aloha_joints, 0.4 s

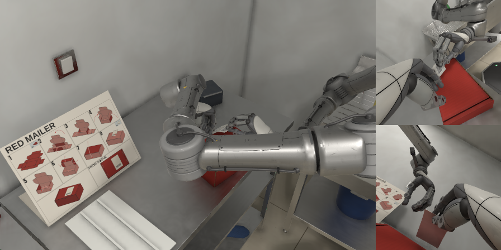R joints 34 33 -81 119 113 83 -85, 551 -15 168, 90 17 -39, 39 4 92, 0, tips 17 44 133, 24 57 135, 6 55 135, -12 50 131. L joints 66 43 -69 91 108 -62 -48, 607 70 170, -11 1 -99, 18 98 0, 19, tips 16 -33 135, 25 -68 135, 7 -69 135, -11 -69 131. Torso joints 900. Base. Camera 68 854 1001, 48 -60 -64, -78 -62 1
[1.151, 0.748, -1.199, 1.594, 1.885, -1.079, -0.830, 0.18, 0.016, -0.033, 0.135, 0.025, -0.068, 0.135, 0.007, -0.069, 0.135, -0.011, -0.069, 0.131, 0.593, 0.568, -1.422, 2.082, 1.967, 1.448, -1.481, 0.00, 0.017, 0.044, 0.133, 0.024, 0.057, 0.135, 0.006, 0.055, 0.135, -0.012, 0.050, 0.131, 0.900, 0.000, 0.000, 0.000]

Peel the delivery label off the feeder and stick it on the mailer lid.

[1.152, 0.717, -1.216, 1.598, 1.860, -1.055, -0.799, 0.18, 0.016, -0.033, 0.134, 0.025, -0.068, 0.135, 0.007, -0.069, 0.135, -0.011, -0.069, 0.131, 0.553, 0.547, -1.458, 2.063, 1.963, 1.461, -1.449, 0.01, 0.014, 0.054, 0.129, 0.023, 0.052, 0.133, 0.006, 0.051, 0.133, -0.012, 0.050, 0.131, 0.901, 0.000, 0.000, 0.000]
